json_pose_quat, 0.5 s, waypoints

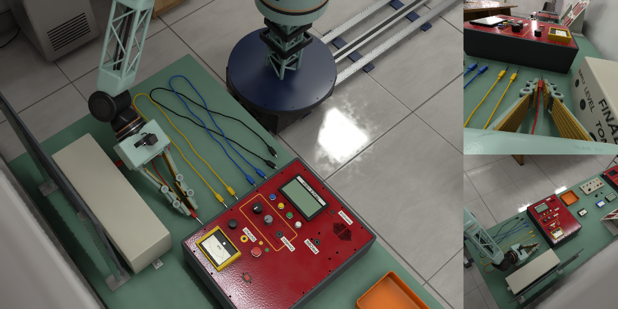R 880 523 27, -6 85 -53, 100 7 0, 12. Base. Camera 1180 1069 1356, -32 -39 -87, -78 63 1
{"arm": {"position": [0.880, 0.523, 0.027], "rotation": [0.354, -0.596, -0.640, -0.331], "gripper": 0.012}, "base": [0.000, 0.000, 0.000]}

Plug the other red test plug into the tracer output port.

{"arm": {"position": [0.881, 0.522, 0.031], "rotation": [0.355, -0.596, -0.639, -0.332], "gripper": 0.000}}
